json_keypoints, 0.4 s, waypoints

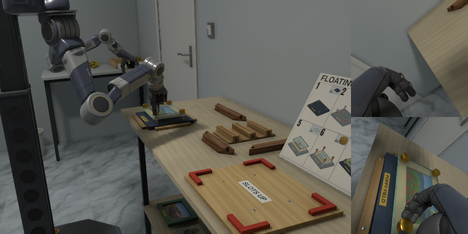R 428 -94 72, 0 0 -100, 37 93 0, 18, tips 15 31 124, 24 63 125, 6 64 125, -10 42 56, -22 41 51. L 425 339 173, -1 0 -100, -100 0 1, 40, tips 15 -20 124, 24 -74 125, 6 -74 125, -10 -40 66, -21 -39 60. Base. Camera 46 -1469 463, 31 91 -28, 94 -34 -5
{"right": {"points": [428.0, -95.0, 191.5, 420.9, -112.1, 71.5, 434.8, -76.8, 71.6], "thumb": [15.4, 30.5, 123.8], "index": [23.6, 63.3, 124.9], "middle": [6.3, 63.7, 125.1], "ring": [-10.3, 42.0, 56.3], "little": [-21.7, 41.2, 51.4]}, "left": {"points": [425.7, 339.0, 292.8, 395.1, 339.2, 173.0, 454.7, 339.0, 172.6], "thumb": [14.7, -19.5, 124.1], "index": [23.7, -74.1, 125.3], "middle": [6.0, -74.1, 125.0], "ring": [-9.8, -40.3, 66.0], "little": [-21.1, -39.0, 59.7]}, "base": [0.0, 0.0, 0.000]}

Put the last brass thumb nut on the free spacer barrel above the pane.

{"right": {"points": [428.1, -94.7, 185.1, 422.5, -104.6, 65.1, 433.3, -84.2, 65.1], "thumb": [16.7, 47.6, 118.0], "index": [22.4, 54.9, 122.6], "middle": [6.0, 54.1, 121.6], "ring": [-10.0, 41.7, 56.3], "little": [-21.3, 41.0, 51.6]}, "left": {"points": [425.8, 339.0, 292.6, 395.2, 339.1, 172.8, 454.8, 338.9, 172.4], "thumb": [14.8, -19.5, 124.1], "index": [23.9, -73.7, 125.2], "middle": [6.1, -73.6, 125.0], "ring": [-9.9, -40.3, 65.6], "little": [-21.0, -39.4, 59.5]}}
